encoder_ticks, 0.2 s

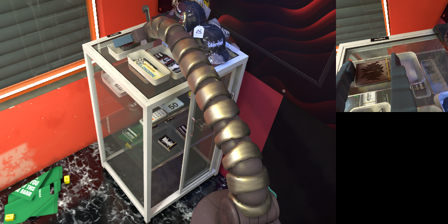R joints -69 24 -3 3 11 15 163, 253 926 576, 10 81 -58, 99 -7 7, 98. Torso joints 113. Camera -498 -211 1417, 47 54 -70, 78 -62 5
1259,2319,2015,2079,2176,2215,3905,98,113

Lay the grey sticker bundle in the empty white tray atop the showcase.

1246,2324,2023,2075,2167,2220,3906,88,113
